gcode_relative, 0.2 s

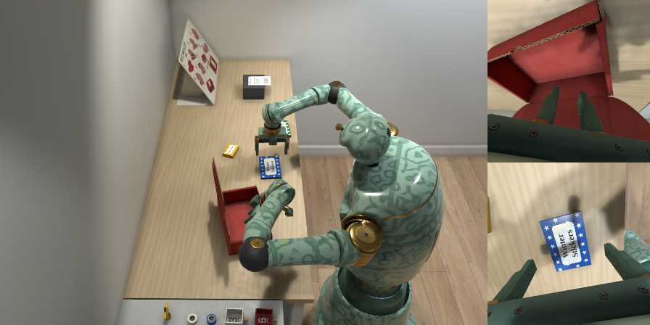R 528 -258 93, 0 0 -100, -93 -38 0, 110. L 489 124 124, 53 -1 -85, 3 100 1, 30. Base. Camera 149 1048 1389, 26 -66 -71, -94 -35 -2

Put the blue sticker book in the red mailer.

T1 G91 G1 X0.4 Y2.9 Z-16.7
